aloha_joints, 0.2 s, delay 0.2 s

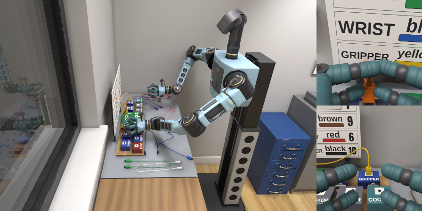R joints 64 77 -121 114 -61 -65 -131, 494 -352 133, 100 -2 -6, -2 -100 2, 25, tips 19 -21 109, 19 21 109, -19 21 109, -19 -21 109. L joints 50 13 -95 67 -42 -67 -150, 640 47 94, 100 3 -4, 4 -100 5, 0, tips 19 14 106, 19 4 103, -19 -13 110, -19 12 110. Torso joints 739. Base. Camera 524 1173 854, -7 -87 -48, -100 6 4
[0.875, 0.222, -1.658, 1.165, -0.739, -1.173, -2.618, 0.00, 0.019, 0.014, 0.106, 0.019, 0.004, 0.103, -0.019, -0.013, 0.110, -0.019, 0.012, 0.110, 1.118, 1.347, -2.111, 1.992, -1.068, -1.126, -2.284, 0.23, 0.019, -0.021, 0.109, 0.019, 0.021, 0.109, -0.019, 0.021, 0.109, -0.019, -0.021, 0.109, 0.739, 0.000, 0.000, 0.000]

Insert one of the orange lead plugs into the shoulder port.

[0.866, 0.207, -1.674, 1.122, -0.755, -1.160, -2.611, 0.04, 0.019, 0.019, 0.109, 0.019, -0.002, 0.108, -0.019, -0.009, 0.108, -0.019, 0.009, 0.108, 1.118, 1.347, -2.111, 1.992, -1.068, -1.126, -2.284, 0.23, 0.019, -0.021, 0.109, 0.019, 0.021, 0.109, -0.019, 0.022, 0.109, -0.019, -0.022, 0.109, 0.739, 0.000, 0.000, 0.000]
